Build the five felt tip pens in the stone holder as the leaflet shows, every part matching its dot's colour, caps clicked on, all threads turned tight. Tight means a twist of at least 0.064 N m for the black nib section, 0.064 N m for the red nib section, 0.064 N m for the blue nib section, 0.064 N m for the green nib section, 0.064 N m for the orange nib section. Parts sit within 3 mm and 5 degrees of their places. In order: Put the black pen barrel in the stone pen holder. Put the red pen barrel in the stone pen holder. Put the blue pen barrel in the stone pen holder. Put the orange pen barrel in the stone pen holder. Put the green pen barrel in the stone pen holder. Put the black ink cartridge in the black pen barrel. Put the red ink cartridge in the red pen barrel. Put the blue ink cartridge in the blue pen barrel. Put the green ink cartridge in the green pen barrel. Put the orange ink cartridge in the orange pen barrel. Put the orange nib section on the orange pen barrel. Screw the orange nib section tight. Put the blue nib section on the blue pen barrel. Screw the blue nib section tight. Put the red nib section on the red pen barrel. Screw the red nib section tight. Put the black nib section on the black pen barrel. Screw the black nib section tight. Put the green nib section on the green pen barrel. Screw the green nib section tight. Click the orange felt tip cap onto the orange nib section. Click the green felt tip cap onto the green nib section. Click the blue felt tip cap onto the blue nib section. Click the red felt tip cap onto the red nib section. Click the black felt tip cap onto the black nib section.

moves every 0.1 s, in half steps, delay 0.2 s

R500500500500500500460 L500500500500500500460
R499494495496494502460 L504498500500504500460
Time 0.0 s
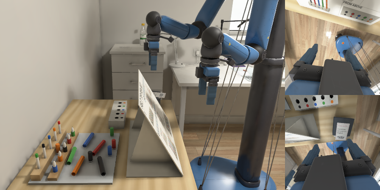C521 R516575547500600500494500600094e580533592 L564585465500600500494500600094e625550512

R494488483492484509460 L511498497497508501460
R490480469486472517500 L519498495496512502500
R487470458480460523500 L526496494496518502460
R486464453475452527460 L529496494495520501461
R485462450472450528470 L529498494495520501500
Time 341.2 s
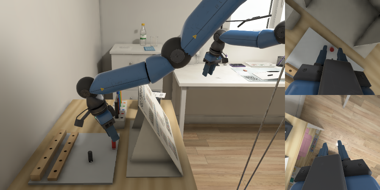C521 R596594582486595529583495556034e651525502 L476623453533593518548500412036e528534437

L500516500
hold
hold
L500498500500500500464
hold
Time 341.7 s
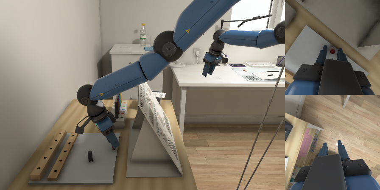C521 R596594582486595529583495556034e651525502 L476628453533593518548500412036e524531438

hold
hold
hold
hold
hold
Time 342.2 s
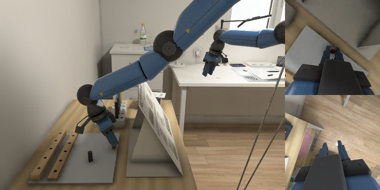C521 R596594582486595529583495556034e651525502 L475628453533593518548500412015e523530438

hold
L500482500
L500464500
L501452503
L500444510500498500500
L494434533498492499500
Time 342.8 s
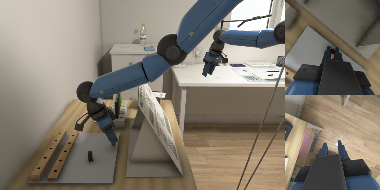C521 R596594582486595529583495556034e651525502 L475623453533593518548500412015e530535437

L489430558495484497500
L486432576495480497500
L488436584497478498500
L492442589498478499500
L497446593500478500500
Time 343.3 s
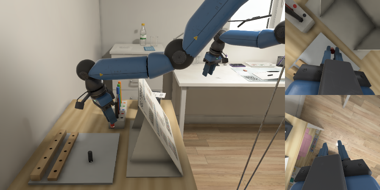C521 R596594582486595529583495556034e651525502 L473605467531593519558497419015e532537443

L500450595502478501500
L500456598503478502500
L501464600503476502500
L503474602503476502500
L502484599504476501500
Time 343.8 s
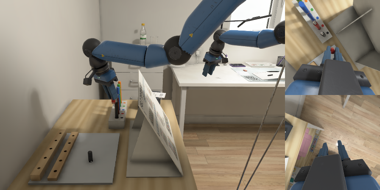C521 R596594582486595529583495556034e651525502 L472592491526593524573497432015e532536451

L504492588504478501500
L504504561503484502500
L503514534502490501500
L501510513
L499502502
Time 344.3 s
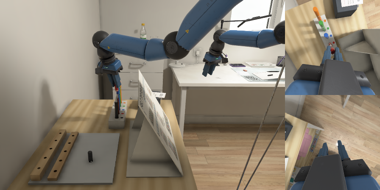C521 R596594582486595529583495556034e651525502 L473589516519593532586500449015e533533460

L498500499
hold
L500502500
L501510498
L501518498
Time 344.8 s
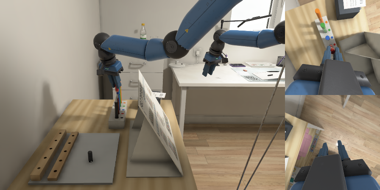C521 R596594582486595529583495556034e651525502 L473590517519593532586500449015e533533461

L499520497
L498520499
L500522500
L500524500
L501520498
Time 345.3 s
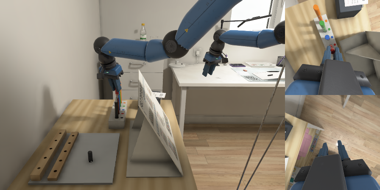C521 R596594582486595529583495556034e651525502 L473595517519593532586500449015e532532461

L501514498
L501514498
L501518498500500500500
hold
hold
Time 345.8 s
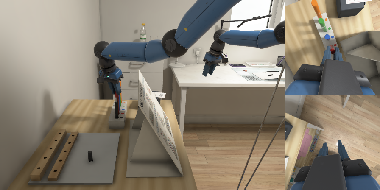C521 R596594582486595529583495556034e651525502 L473599517519593533586500449015e531532461

L503510499
L503504499498500499512
L503502499
hold
hold
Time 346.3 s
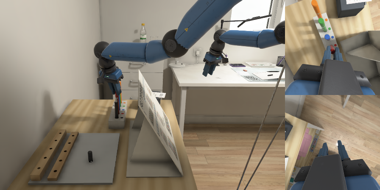C521 R596594582486595529583495556034e651525502 L473599517519592533586501449015e532532461

hold
hold
hold
hold
L498482499500500500509
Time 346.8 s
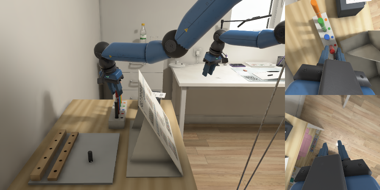C521 R596594582486595529583495556034e651525502 L473599517519593533586500449027e532532461

L498464499
L499458497
L500460493498498499500
L495476475497496501500
L489494453496492502500
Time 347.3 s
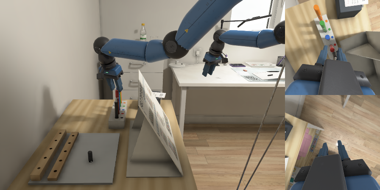C521 R596594582486595529583495556034e651525502 L473592517519593533586500450036e533533460

L481512429493486503500
L478524409489484502500
L477530399488482504500
L477530399487480505500
L477532399487480505500
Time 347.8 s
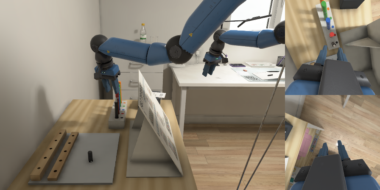C521 R596594582486595529583495556034e651525502 L469593501514595529591499458036e535536454

L477532399486482503500
L480532399486482503500
L479534400485480504500
L480536399483482503500
L482536400484482501500
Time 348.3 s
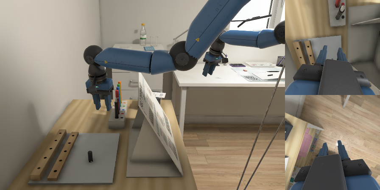C521 R596594582486595529583495556034e651525502 L463602473506598519597498476036e537540444

L483534398486482503500
L484534401486482503500
L486536408488484504500
L487536420488488504500
L493536447491492503500
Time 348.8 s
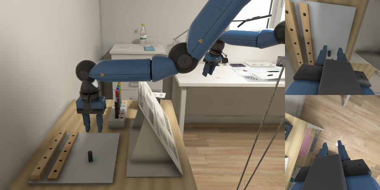C521 R596594582486595529583495556034e651525502 L457613443502600505600498495036e534539435

L497530473496494502500
L500516490
hold
hold
hold
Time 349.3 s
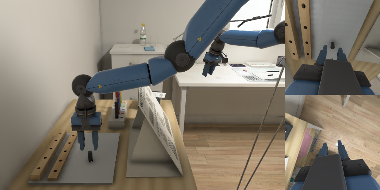C521 R596594582486595529583495556034e651525502 L456620432500600500600500501036e532537433

L500512500
L500524500
L502530501
L502532501
L500528500
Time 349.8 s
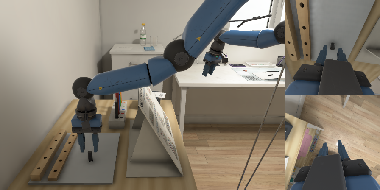C521 R596594582486595529583495556034e651525502 L456624432500600500600500501036e530536433

L500522500
hold
L500502500
hold
L500500500500500500464
